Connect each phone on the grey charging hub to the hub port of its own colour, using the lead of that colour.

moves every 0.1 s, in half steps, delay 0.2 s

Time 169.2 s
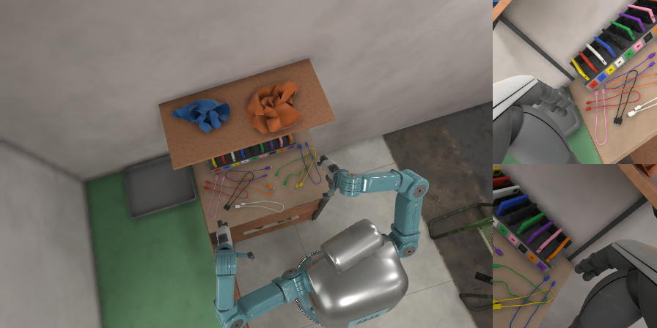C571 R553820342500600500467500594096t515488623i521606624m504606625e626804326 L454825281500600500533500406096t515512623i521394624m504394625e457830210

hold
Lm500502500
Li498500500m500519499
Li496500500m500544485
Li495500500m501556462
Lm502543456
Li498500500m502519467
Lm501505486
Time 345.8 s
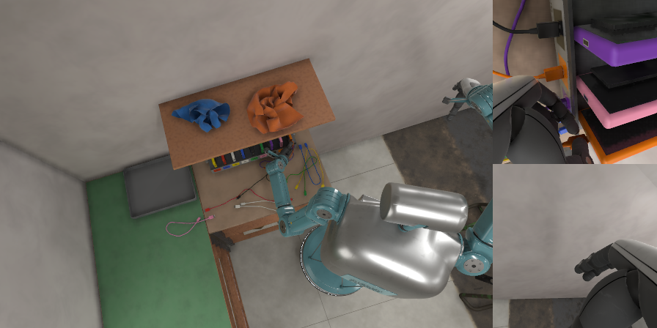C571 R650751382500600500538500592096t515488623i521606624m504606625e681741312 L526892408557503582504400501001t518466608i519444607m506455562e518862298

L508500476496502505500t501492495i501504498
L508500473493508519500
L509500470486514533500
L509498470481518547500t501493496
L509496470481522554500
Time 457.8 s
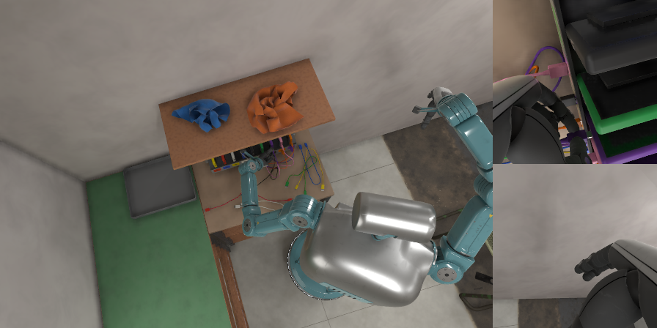C571 R629751375500600500538500592096t515488623i521606624m504606625e660741305 L502892400569508572498401514001t517465606i519442608m507455563e479852297

Lt501493497i501507496
Lt501496498i501504498
hold
hold
L499500503t501495498i501505497m500500501
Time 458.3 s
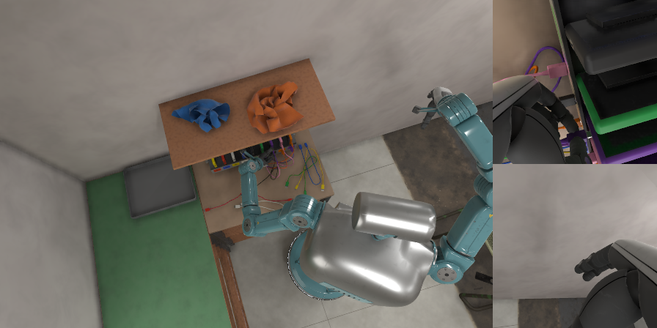C571 R629751375500600500538500592096t515488623i521606624m504606625e660741305 L501892400569508572498401513001t517465606i518442608m507455563e479852297

L499498506t501493497i501508496
L500498507501498502500t502491496i502509495
L500498507501494502500t502489495i502511494m500500499
L500498507495494496500t502487494i502512493
L500498507493498493500t502486492i502514491
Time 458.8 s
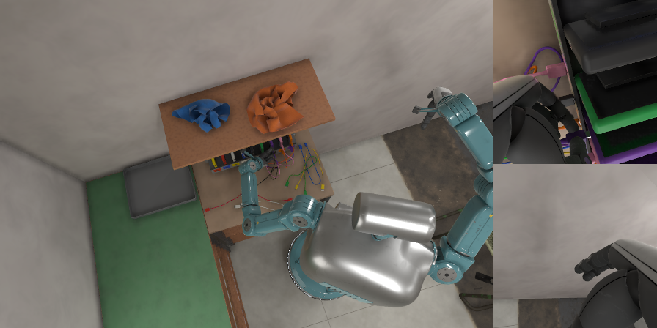C571 R629751375500600500538500592096t515488623i521606624m504606625e660741305 L501891400568509572498401513001t517465606i519442608m507455564e479852297

L500500507502500503500t503484491i503516490
L499502506513500515500t504483490i504517489
L499500506509500511500
L501498504498500497500
hold
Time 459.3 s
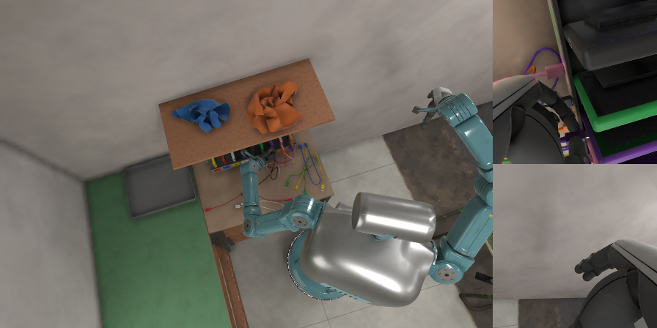C571 R629751375500600500538500592096t515488623i521606624m504606625e660741305 L501892401567509574502401511001t516464606i519442608m507455563e480853297

hold
hold
hold
hold
hold
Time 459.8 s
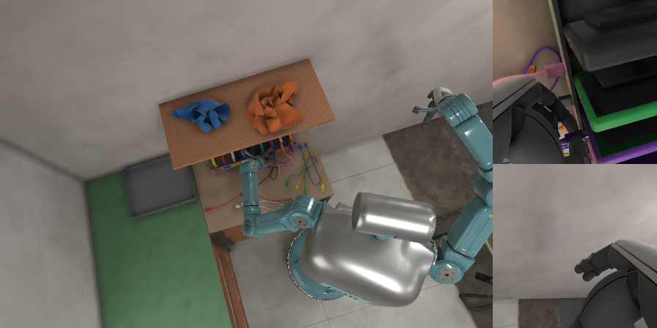C571 R629751375500600500538500592096t515488623i521606624m504606625e660741305 L501891401567509574499401513001t517464606i518442608m507455563e480853297

hold
Lt502489495i502511494
L499500503t500498499i500502499
L500502500t500501500i500499500
L502502499t500502500i500498500
L506502494502502499500t500503501i499498500
L507502488504502499500i500498500
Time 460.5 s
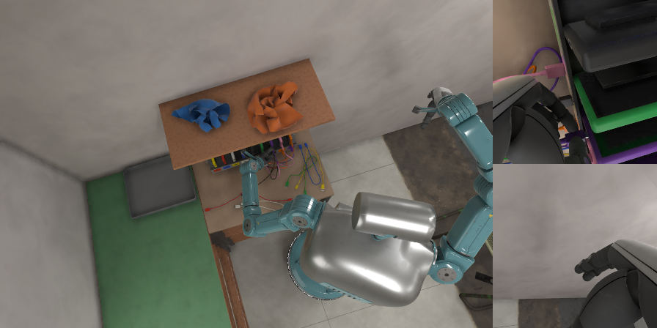C571 R629751375500600500538500592096t515488623i521606624m504606625e660741305 L501891401567509574499401513002t516465606i518441608m507455563e480853297

L508502483507504500500t500502500
L508502480510504501500t501500500i500498500m500501504
L509502482510504501500t501500500m500502507
L507502486507504500500t501498500i500504499m500501511
L503500491504502499500t501495500i501506499
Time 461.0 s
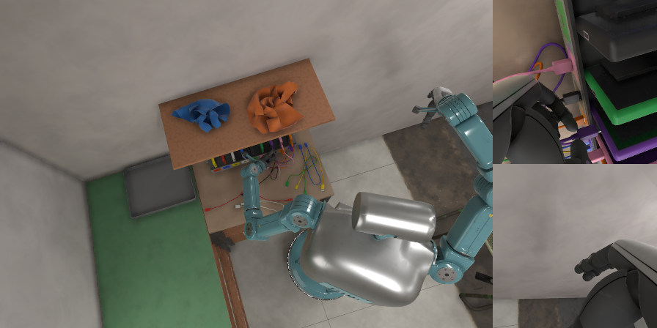C571 R629751375500600500538500592096t515488623i521606624m504606625e660741305 L503892397569505572499400507005t517468606i518438609m507456565e481853293

L501500497
Lt500497500i501505500
L501502504i500505500
Li500505500
L498500504t500498500i501505499
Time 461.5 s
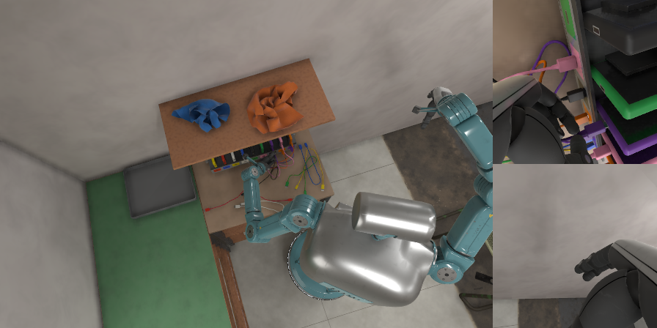C571 R629751375500600500538500592096t515488623i521606624m504606625e660741305 L504892396570503572499400504000t518463606i519445608m507456574e482854291

L497498507t500500499i500502499
L497496509t501495497i501506496m500500497
L496494512t502491495i502509494
L496494515t502488494i502511493m500500497
L495496518500500500500m500500497
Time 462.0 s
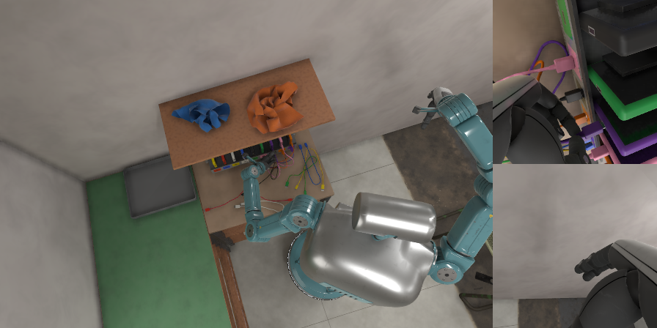C571 R629751375500600500538500592096t515488623i521606624m504606625e660741305 L504892396570503572499400505000t517463605i519448607m507456573e482854292

L496496519497500499500i502511494m500500497
L495496521m500500497
L495494521497500499500m500500497
L494492523m500500497
L492492527500500500500
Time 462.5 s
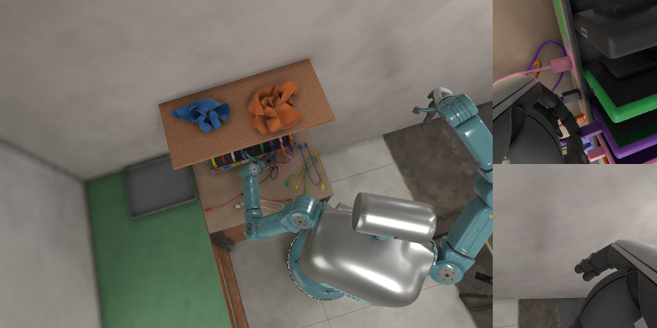C571 R629751375500600500538500592096t515488623i521606624m504606625e660741305 L504892398570504571499400507000t516461604i520448607m507456568e481854294

L491490530500498500500m500500497
L491490533500498500500
L491490533
Lm500499498
L491490533
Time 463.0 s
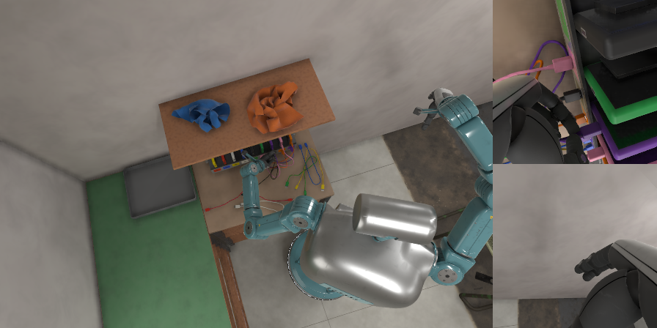C571 R629751374500600500538500592096t515488623i521606624m504606625e660741305 L504892398570506571498401510000t515461604i520448606m507456564e481853295

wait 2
L492494524508500502500t503492497i501509496m500500501
L496496515514500503500t503498500i500502499m500501505
L497500507t502506503i498493501m500502508
L497502499t502508502i497490501m499500507
L494502492t502508502i498489501m499500506
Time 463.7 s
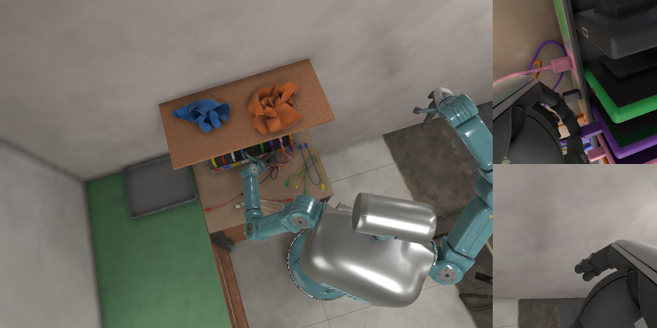C571 R629751375500600500538500592096t515488623i521606624m504606625e660741305 L504892398570503572499400506000t516461604i520447607m507456565e482854294

L492500484501500502500t501506502m500500505
L485494471499498503500t500502500i499498500
L485490460496494508500i500501500m500500502
L490474446490484517500t500499499
L501462441485478524500
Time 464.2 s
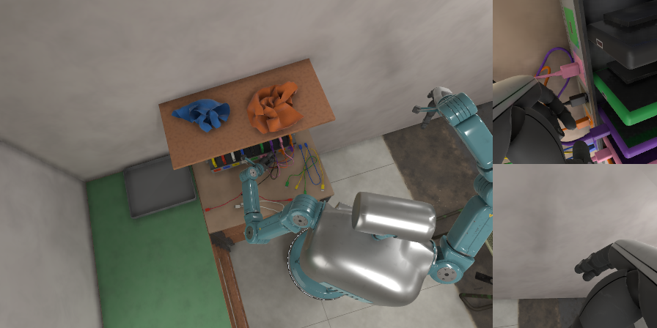C571 R629751375500600500538500592096t515488623i521606624m504606625e660741305 L501891392568505573502400506008t518470607i518436608m507457574e481852287

L504468459491482518500e511490452
Le530516484
L496498498498496504500t500501500i500499500e537526497
L477496477491486516500e527510479
L454488449483472528500e518492459
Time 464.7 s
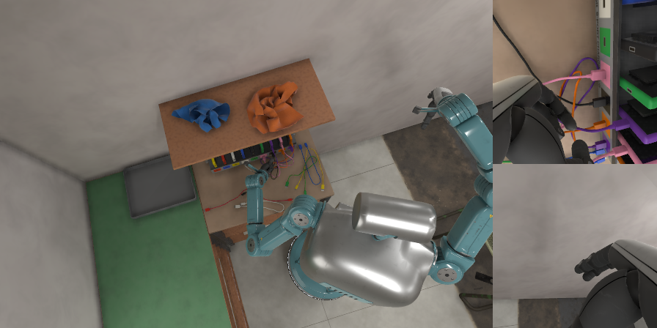C571 R629751375500600500538500592096t515488623i521606624m504606625e660741305 L500886384557518580513402513007t518469606i518437608m506457574e483850277

L435490435478464536500e510484454
L423496436477464537500
L418500439473464535500
L415500441472462533500e511502491
L417500440469462533500e515512504
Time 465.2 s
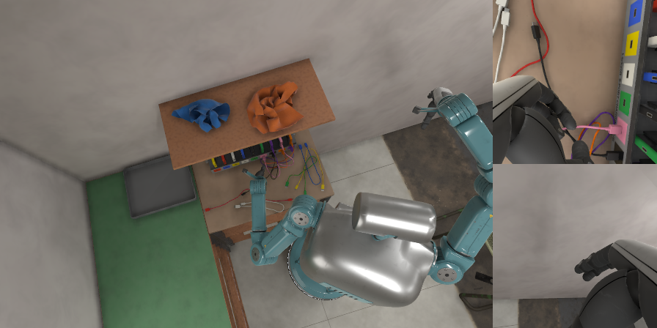C571 R629751375500600500538500592096t515488623i521606624m504606625e660741305 L484885371527544585532412535008t518470606i518436608m506457574e488850268

L417500440467462529500e506512516
L417500440463462527500e503516527
L415502441462462526500e507524536
L417502440460462522500e512530547
L421500443459462518500e512532554
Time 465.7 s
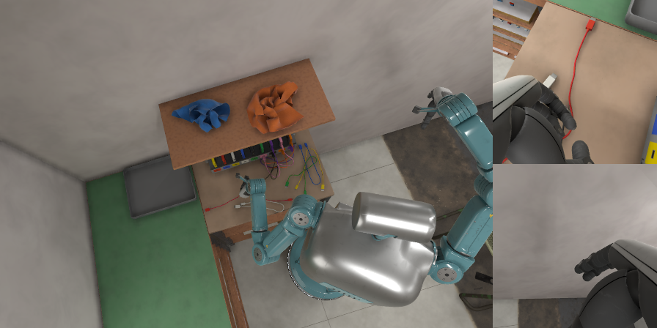C571 R629751375500600500538500592096t515488623i521606624m504606625e660741305 L461886354484570570535437570008t518470606i518436608m506457574e490851269

L436500454467468512500e508524552
L452502467474476508500e506518542
L457498476481482508500e548540564
L462500475480484506500e573550584
L462508468476480504500e553536582
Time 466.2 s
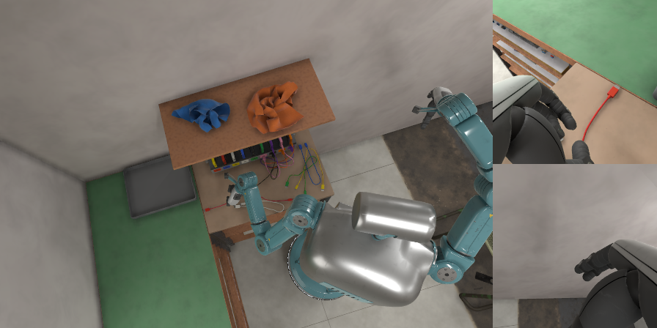C571 R629751375500600500538500592096t515488623i521606624m504606625e660741305 L443886341460582540519464592008t518470606i518436608m506457574e493858281

L446512462469474504500e513512573
L436522461467472505500e491500566
L439540474472476505500e492498563
L449556486479482502500e499498563
L457566493484486501500e502496564
